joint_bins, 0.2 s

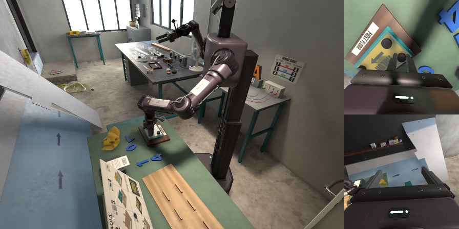R joints -12 59 61 144 -73 -9 -73, 450 -312 588, 93 23 -29, 23 -97 -2, 110. L joints 48 30 -69 72 -75 -33 100, 480 158 69, 0 0 -100, 37 93 0, 24. Torso joints 888. Base. Camera 335 1091 878, 0 -82 -57, -100 -2 2

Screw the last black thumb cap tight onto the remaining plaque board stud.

128 128 128 128 128 128 128 255 137 129 113 128 133 137 52 1 128 128 128 128
